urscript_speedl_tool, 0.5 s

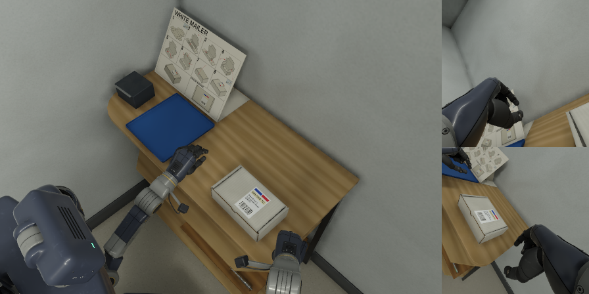R 164 991 379, 6 98 17, 31 -18 93, 31, tips 15 15 125, 15 79 126, 6 44 74, -10 41 66, -21 39 60. L -57 1015 719, 57 47 67, -29 88 -37, 4, tips 15 -33 124, 15 -60 126, 7 -43 74, -10 -40 66, -21 -39 60. Base. Camera 2019, 0 80 60, 100 0 0

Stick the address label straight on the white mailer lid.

halt
